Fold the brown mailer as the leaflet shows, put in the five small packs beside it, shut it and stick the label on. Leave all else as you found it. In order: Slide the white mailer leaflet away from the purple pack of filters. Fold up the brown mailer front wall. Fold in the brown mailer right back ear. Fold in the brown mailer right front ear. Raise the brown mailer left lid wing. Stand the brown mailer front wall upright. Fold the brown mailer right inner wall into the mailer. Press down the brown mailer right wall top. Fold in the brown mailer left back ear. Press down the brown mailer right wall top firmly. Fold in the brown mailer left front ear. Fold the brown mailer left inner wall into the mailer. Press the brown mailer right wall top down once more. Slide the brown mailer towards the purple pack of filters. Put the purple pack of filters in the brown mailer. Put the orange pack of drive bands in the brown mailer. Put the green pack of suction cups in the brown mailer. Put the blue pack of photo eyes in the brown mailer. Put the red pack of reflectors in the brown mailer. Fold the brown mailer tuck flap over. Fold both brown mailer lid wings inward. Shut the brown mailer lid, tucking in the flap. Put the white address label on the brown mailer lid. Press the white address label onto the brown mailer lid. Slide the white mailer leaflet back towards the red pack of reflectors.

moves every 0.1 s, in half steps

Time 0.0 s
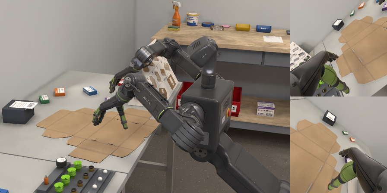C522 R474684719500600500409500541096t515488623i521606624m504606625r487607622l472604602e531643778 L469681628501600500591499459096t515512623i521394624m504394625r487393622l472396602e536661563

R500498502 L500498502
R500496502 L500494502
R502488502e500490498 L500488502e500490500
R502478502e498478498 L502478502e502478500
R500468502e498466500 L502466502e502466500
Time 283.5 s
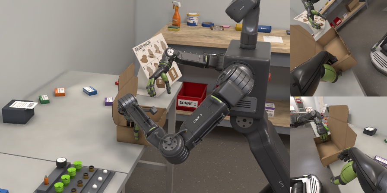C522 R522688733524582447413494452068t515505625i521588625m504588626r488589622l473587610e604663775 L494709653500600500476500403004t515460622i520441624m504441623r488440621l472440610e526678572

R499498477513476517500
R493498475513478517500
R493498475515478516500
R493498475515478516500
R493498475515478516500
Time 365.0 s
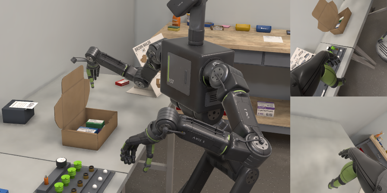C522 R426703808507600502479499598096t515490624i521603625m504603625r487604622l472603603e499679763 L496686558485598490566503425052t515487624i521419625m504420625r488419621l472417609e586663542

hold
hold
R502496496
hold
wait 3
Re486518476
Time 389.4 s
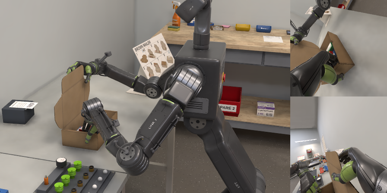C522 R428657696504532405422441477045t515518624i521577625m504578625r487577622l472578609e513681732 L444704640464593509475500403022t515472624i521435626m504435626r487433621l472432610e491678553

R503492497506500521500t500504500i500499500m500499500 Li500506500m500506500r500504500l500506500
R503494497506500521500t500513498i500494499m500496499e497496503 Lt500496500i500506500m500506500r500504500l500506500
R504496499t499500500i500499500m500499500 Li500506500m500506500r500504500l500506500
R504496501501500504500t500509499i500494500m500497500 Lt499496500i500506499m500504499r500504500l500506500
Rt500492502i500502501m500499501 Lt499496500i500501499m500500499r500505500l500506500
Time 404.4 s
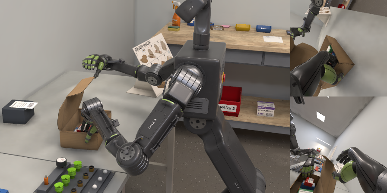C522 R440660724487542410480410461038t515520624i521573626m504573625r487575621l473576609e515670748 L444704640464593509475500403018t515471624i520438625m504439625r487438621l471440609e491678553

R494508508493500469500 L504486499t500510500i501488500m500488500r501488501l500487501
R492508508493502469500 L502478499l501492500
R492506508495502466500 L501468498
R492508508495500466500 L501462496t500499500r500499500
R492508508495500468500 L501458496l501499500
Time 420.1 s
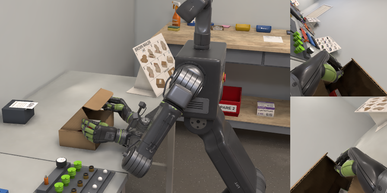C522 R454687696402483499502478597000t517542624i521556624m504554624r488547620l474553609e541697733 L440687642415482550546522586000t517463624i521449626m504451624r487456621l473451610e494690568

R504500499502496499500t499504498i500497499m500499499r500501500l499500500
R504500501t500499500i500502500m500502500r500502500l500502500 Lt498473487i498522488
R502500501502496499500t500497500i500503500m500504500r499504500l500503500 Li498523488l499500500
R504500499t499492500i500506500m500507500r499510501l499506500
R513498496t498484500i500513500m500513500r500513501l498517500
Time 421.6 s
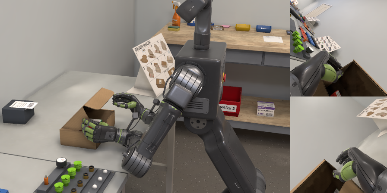C522 R468685701402486486491469595029t515525624i521569625m504569625r487569622l473571609e553691747 L440687643416482551547522586000t516463624i521450625m504452624r487454621l473452609e494690568

R524490549520478497500
R514494529512486499500
R506498507504496499500
R501498498
hold
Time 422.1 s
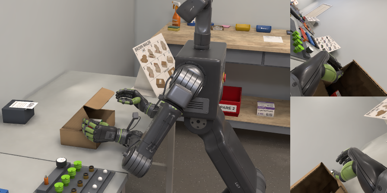C522 R471685707404490475481461590029t515525624i521569625m504569625r487569622l473571609e558683758 L440687643416482551547522585000t516463624i521450625m504452624r487454621l473452609e494690568

hold
hold
hold
R499498498
hold
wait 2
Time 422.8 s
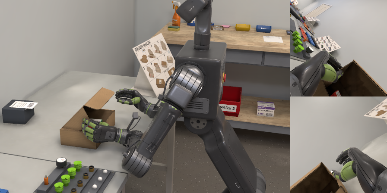C522 R471685707404490475481461590029t515525624i521569625m504569625r487569622l473571609e558683758 L440687643416482551547522585000t516463624i521450625m504452624r487454621l473452609e494690568

Re515506494
Re537518484
Re551526474
Re556530468
Re556528464
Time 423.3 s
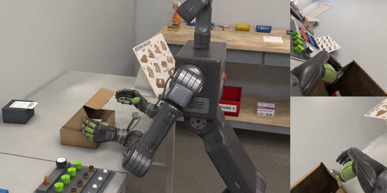C522 R471685707404490475481461590029t515525624i521569625m504569625r487569622l473571609e567688753 L440687643416482551547522585000t516463624i521450625m504452624r487454621l473452609e494690568

Re555528458 Lt498472487i498523488m500503499r501501500
R502500499e554526454
Re552526448
Re551524442
Re549522437 Lm501504498
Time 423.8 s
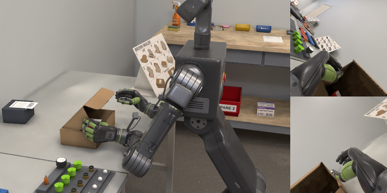C522 R471685707404490475481461590029t515525624i521569625m504569625r487569622l472571609e581695740 L440687643416482551547522586000t516464624i521450625m504452624r488455621l473452609e494690568

Re546520433
Re540520429
R502500499500500500500e537518425
Re533512423 Lm500503498r500500501
Re526508422
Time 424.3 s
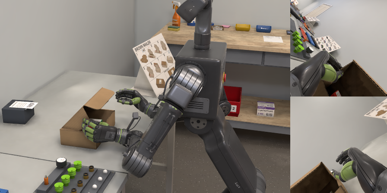C522 R471685707404490475481461590029t515525624i521569625m504569625r487569622l472571609e592700720 L440687643416482551547522586000t516464624i521450625m505452624r488454622l473452609e494690568

Re520506424
R502500499e515506425
Re511502428
Re507500434 L500498500498500501500
R502498499500500500500e502498441
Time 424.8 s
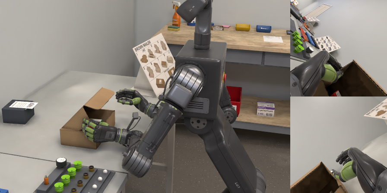C522 R471685707404490475481461590029t515525624i521569625m504569625r487569622l472571609e595701701 L440687643416483551547522585000t516464624i521450625m505452624r488454622l473452609e494690568

Re499498444
R500494506503494495500t500487500i500512500m500512500r500512500l500513500e502496470
R499486519508486490500t500480500i500519500m500519500r500516500l500518500 Lm500502499r500501499
R499480527510480485500
R500478529512478482500r500510500
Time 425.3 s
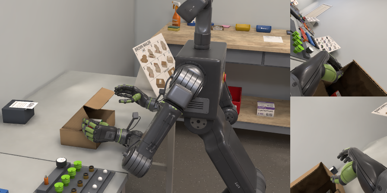C522 R471682710407500464467458584065t515507624i521586625m504587625r487584622l472589609e597700698 L440687643416483551547522586000t516464624i521450625m504452624r488455621l473452609e494690568

R500476529512478482500t500497500 L502500499
R499476527512478484500l500501500
R499476525514478484500
R499476527514478482500l500501500
R497476528512478482500
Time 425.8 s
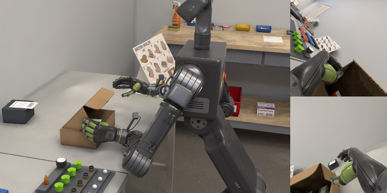C522 R471678716417518448446455571068t515505624i521588625m504588625r487589622l472590609e597698717 L440687643416482551547522586000t516464624i521450625m504452624r488455621l473452609e494690568

R497478526512480484500
R495478518517480487500
R493482504523480492500
R490486492528480496500
R489488489531480500500
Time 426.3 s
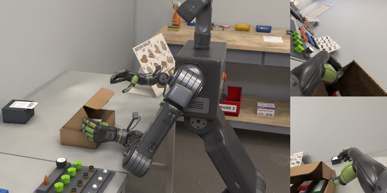C522 R469674719432539438428449547068t515505624i521588625m504588625r487589622l472591609e593689743 L440687643416483551547522586000t516464624i521450625m504451624r488455621l473452609e494690568

R489484489531480500500
R489484489529480498500
R490486488529480498500
R490486488531480500500
R490486486531480500500
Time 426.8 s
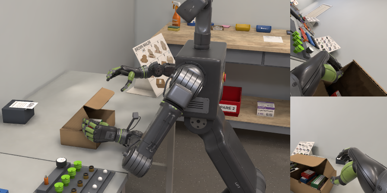C522 R467671716444557440422440517068t515505624i521588625m504588625r487589622l472591609e584671764 L440687643416483551547523586000t516464624i521450625m504451624r488455621l473452609e494690568

R488486487531480498500
R488486487531480498500
R490486488529480498500e462444533
R490486488529482498500e464466520
R492486488531482498500e463484510 Lt498472486i498523487m500501500
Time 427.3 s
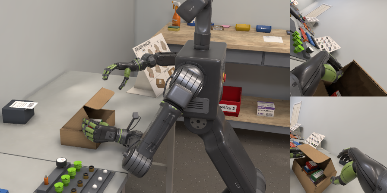C522 R464669714455573449420441485068t515505624i521588625m504588625r487589622l472591609e573655775 L440687643416483551547522586000t516464624i521450625m504451624r488455621l473452609e494690568

R490486488531480500500
R490486486529480500500
R491486484529480498500
R491486484531480498500
R492488486531480498500
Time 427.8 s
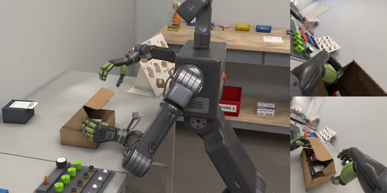C522 R462667711464585462425449457068t515505624i521588625m504588625r487589622l472591609e561656775 L440687643416483551547522586000t516463623i521450625m504451625r488454621l473452609e494690568

R492486486529480498500
R488488472525490493500
R482490451518506483500
R478490434514516477500
R475490430514520475500
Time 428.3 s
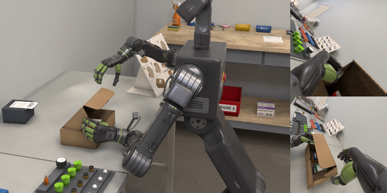C522 R457665700478596482421471446068t515505624i521588625m504588625r487589622l472591609e540658770 L440687643416483551547522586000t516463623i521450625m504451625r488454621l473452609e494690568

R475490430514522475500
R475490432514522475500
R477492432514522475500
R477492432514522475500
R477492432514520475500e410454429
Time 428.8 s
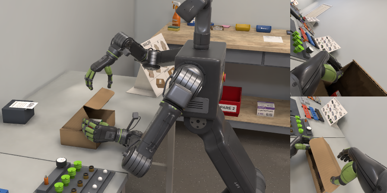C522 R451663682499600497407498462068t515505624i521588625m504588625r487589622l472591609e510653753 L440687643416483551547522586000t516464623i521450625m504451625r488454621l473452609e494690568

R476492434512520476500e422450428
R481494447509516481500
R493496475
hold
R505498503500500500500
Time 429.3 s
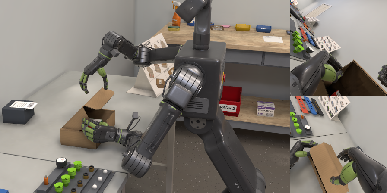C522 R448662674510599503405511471068t515505624i521588625m504588625r487589622l472591609e498645741 L440687643416483551547522585000t516464623i521450625m504451625r488455621l473452609e494690568

hold
R502498499
R503508510
R509530525501502498500
R512542528500504500500
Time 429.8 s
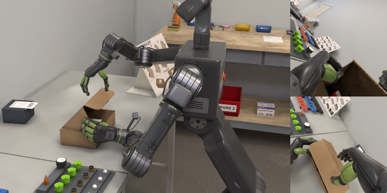C522 R449665676511599504405512472068t515505624i521588625m504588625r487589622l472591609e499647743 L440687643416483551547522585000t516464623i521450625m504451625r488455621l473452609e494690568

R510540514498502507500
R509526502498500507500
R504510499
R502502499
hold
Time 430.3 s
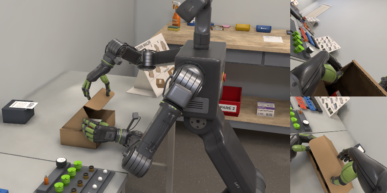C522 R450671678508600502404508472068t515505624i521588625m504588625r487589622l472591609e503651746 L440688643416483551547522585000t516464623i521451625m504451625r488455621l473452609e494690568

hold
R504504501499498504500 Lt498485495i499512495
R506506500498498509500 Lt501500500i500501500m500501500r500501500
R506504498498500507500t501500500 Lt500502500i500498500m500498500r500498500l500498500
Ri500500501 Lt500504500i500493501m500495500r500495500l500495500
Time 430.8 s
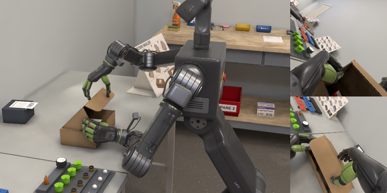C522 R450672678504600501404504472068t515505624i521588625m504588625r487589622l472591609e504653747 L440688643416483551547523585002t516466624i521449625m504451625r488454621l474452609e494690568

R504502499 L510496497t499509500i500486500m500487500r499483501l499489501
Rt501501500 L519494493t499513500i500481499m500484500r499483501l499480501e518508491
L525496491t499507500i500487499m500487500r500487500l499487500e526512489
Ri500499500 L524496489t500501500i500494500m500492501r501491499l500493500e522510490
L523494487r501494500l500494500
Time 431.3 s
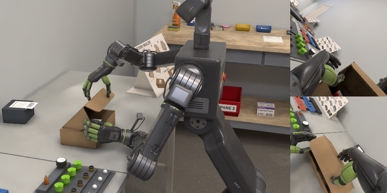C522 R450672678504600501404504472068t515505624i521589626m504588625r487589622l472591609e505653747 L445687641416483551547523585029t515476624i521431625m504433625r488434621l473434610e499691566

L525494485l500495500
Rt500501500i500498499 L527494484r500498500e522504483
L526494482e532506479
L515492473494508502500e517488458
L502494462487516504500
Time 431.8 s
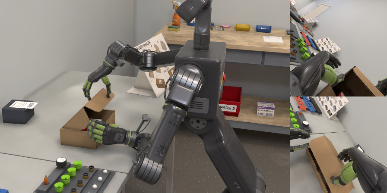C522 R451673678504600501404504472068t515506624i521589625m504588625r487589622l472591609e505653747 L450686635418484555550526583028t515475624i521431625m504432625r488431621l473429609e504691559

L497494457483518505500
L497492457483518507500
Ri501497501 L497492459483520507500
L496494462485518504500
L499496475490510503500
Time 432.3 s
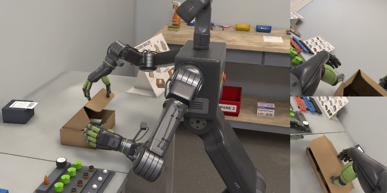C522 R450672678504600501404504472068t515506624i521588625m504588625r487589622l472591609e505653747 L449685624429490570561540568028t515475624i521431625m504432625r488431621l473429609e504676541

hold
Rt499500501 L502498501500500500500
hold
L502496499498502499500t500506500i500494500m500493500r500494500l500494500
Ri500499500r500496500l500497501 L497486490491512496500t500518500i500482500m500481500r500483500l500482500
Rt500504500i500497500m500499500r500494500l500495500 L491476482481520493500t500529500i500472500m500473500r500472500l498474496
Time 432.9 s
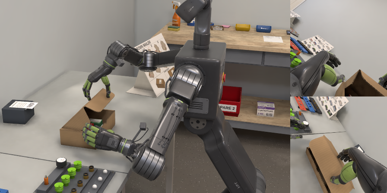C522 R450672678504600501404504472068t515506625i521588626m504588625r487588622l472590609e504653747 L449684624432493573565541564042t515481624i521424626m504424626r488424622l472421610e504671537

Rt500506500m500498500l500495500 L490472478476524490500t500527500i500473499m500475501r500474501l499475493
L490472478474526489500t500519499m500479499r500482500l501489495
Ri500497500 L490472478474526489500t500511498r500491499l501493497
Rt500504500i500496500m500498500r500499500l500499500 L490472478475524490500i500495499r500494499l500494497
Rt500504499 L488472480476526490500
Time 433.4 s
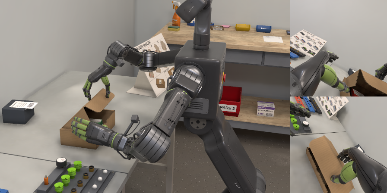C522 R450672678504600501404504472063t515509625i521588625m504586625r487583622l473585609e505653747 L446678618451518586581545537096t515511623i521396624m504394625r488395622l473398604e507646524

Rt500504499i500495500m500498500r500498500l500498500 L489474482476526490500
Rm500498500r500497500l500498500 L483484490475524499500
Rt500502500m500498500r500497500l500497500 L477494500474522509500
Rt499500500 L474498505473522516500
Rt500499500 L474500505475522515500
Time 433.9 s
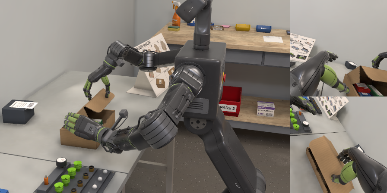C522 R450672678504600501404504472059t515511624i521586625m504583625r487579622l473581609e505653747 L441675616471538588585552506096t515512623i521394624m504394625r488393622l472396602e510635520

Ri500497500 L475500507475522515500
Rt500499500 L475498507475522515500
Rt500499500m500501500 L475498507475520513500
L475498507475520513500
Rt500499500 L475498507475522515500
